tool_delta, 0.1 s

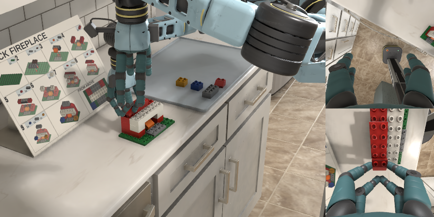R -119 720 1305, 1 100 1, 83 -1 -55, 25, tips 19 -20 130, 19 20 131, -19 5 131, -19 -5 131. L -61 453 923, 0 100 0, 8 0 100, 112, tips 19 66 131, 19 -66 131, -19 -66 131, -19 66 131. Base. Camera 1726, -1 48 88, 100 1 0

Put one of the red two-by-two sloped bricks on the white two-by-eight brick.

R501500501499500499485t500524489i500463478m500463470r500537470 L500500500 B500500500
